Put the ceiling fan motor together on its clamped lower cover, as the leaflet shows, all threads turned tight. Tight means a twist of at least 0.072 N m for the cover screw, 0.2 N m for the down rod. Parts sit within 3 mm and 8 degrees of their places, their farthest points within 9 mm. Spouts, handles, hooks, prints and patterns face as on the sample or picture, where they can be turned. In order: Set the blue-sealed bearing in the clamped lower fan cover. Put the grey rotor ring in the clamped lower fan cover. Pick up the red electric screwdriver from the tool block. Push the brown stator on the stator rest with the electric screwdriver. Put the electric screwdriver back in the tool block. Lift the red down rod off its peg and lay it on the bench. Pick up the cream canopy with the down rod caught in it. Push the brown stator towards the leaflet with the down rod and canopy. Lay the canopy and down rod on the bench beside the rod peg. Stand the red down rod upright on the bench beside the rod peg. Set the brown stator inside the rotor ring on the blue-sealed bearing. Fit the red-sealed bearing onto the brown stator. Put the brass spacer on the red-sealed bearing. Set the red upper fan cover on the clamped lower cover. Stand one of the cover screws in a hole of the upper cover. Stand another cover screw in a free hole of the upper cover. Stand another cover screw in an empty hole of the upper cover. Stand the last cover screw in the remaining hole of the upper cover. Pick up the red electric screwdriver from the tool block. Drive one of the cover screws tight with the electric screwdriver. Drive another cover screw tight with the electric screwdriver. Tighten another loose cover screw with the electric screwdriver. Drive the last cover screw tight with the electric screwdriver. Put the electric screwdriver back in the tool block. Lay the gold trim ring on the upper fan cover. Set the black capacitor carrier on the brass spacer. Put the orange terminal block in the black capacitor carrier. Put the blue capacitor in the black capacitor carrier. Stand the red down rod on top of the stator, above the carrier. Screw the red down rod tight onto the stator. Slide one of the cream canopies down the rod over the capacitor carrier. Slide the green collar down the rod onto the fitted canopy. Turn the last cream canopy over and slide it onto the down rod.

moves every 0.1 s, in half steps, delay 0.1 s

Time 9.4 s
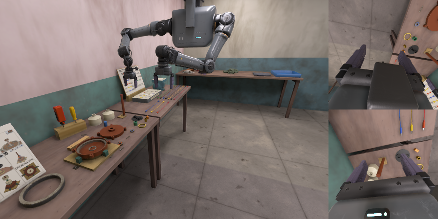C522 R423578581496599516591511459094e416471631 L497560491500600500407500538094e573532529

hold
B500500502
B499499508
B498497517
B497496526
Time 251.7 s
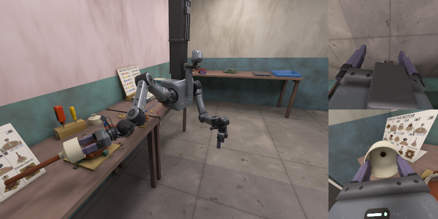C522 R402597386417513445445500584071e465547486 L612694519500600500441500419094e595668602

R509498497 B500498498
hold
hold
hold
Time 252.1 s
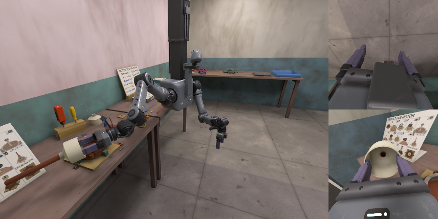C522 R403597385417513446445500584071e465547486 L612694518500600500441500419094e595668602

hold
hold
L499500497
hold
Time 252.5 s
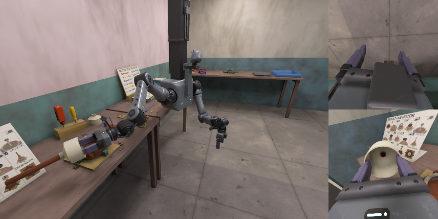C522 R403597385417513446445500584071e465547486 L611694519500600500441500419094e595668602

hold
hold
R500500500500500500500
hold
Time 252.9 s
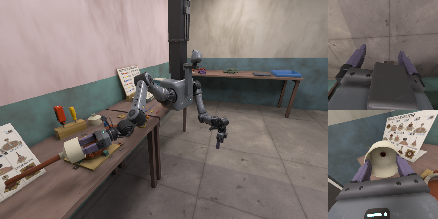C522 R403597385417514446445500584071e465547486 L611694518500600500441500419094e595668602

hold
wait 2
R498498499
R499498497499498502500
R497504489499492502500
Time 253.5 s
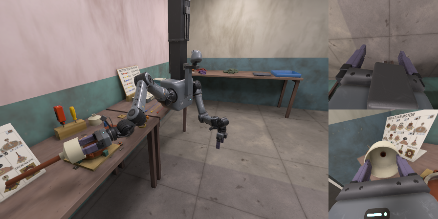C522 R403597385418514445445500583071e465547486 L611694518500600500441500419094e595668602

R499512477497484501500
R497522463497476501500
R496528455499470502500
R497532451499468502500
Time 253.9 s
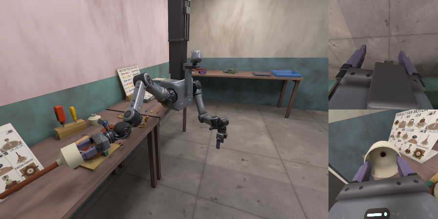C522 R402602378428514432431500572071e463548487 L611694518500600500441500419094e595668602

R497532455497470501500
R499528470497478501500
R500524487499488504500
R501516496
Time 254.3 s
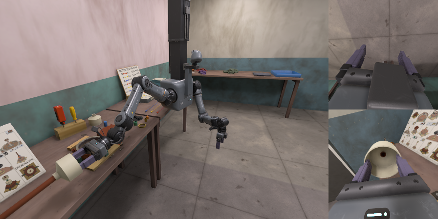C522 R402609371441513420420500560071e461552485 L611694518500600500441500419094e595668602

R501506496
R499500496498500499500
hold
hold
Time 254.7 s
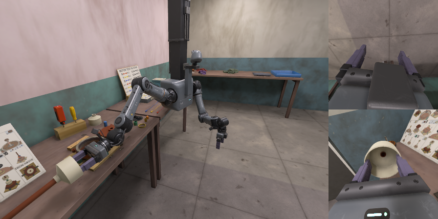C522 R402610371441513420420500559071e461552484 L611694518500600500441500419094e595668602

R500498500
hold
hold
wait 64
R492504491497498501500
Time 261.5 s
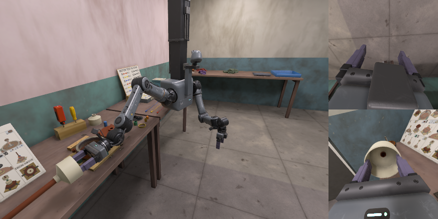C522 R402610371441513420420500559071e461552484 L611694518500600500441500419094e595668602

R484510484
R474518477497498503500
R470520469
R469524467
